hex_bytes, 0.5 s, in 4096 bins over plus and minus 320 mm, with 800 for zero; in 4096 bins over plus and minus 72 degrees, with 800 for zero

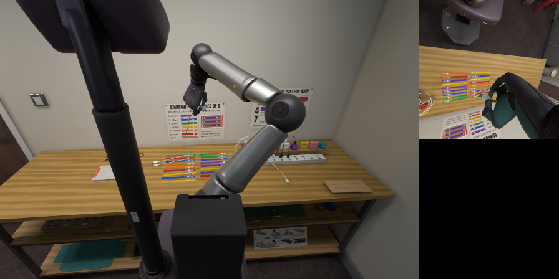R -36 320 793, 18 69 70, -53 67 -52, 2, tips 18 35 106, 18 59 108, 7 45 63, -10 43 56, -22 42 51. Base. Camera 823, 0 52 85, 100 0 0

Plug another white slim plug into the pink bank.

9516798679C29D38B3FFF800800800800800800800800800800800800800800800800800800
